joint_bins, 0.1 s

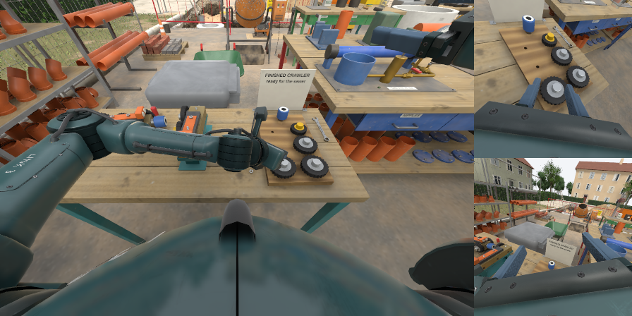R joints 19 71 22 139 -113 55 11, 432 -276 1251, 93 35 -7, 35 -86 36, 110. L joints 78 17 -93 118 28 -63 -105, 426 -113 951, 57 -56 -59, -65 -75 9, 48. Torso joints 372. Base. Head 0 50. Camera 106 0 1295, 64 0 -77, 0 -100 0

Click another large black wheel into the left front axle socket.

128 128 128 128 128 128 128 255 128 124 125 126 125 128 125 112 128 128 128 128 128 128
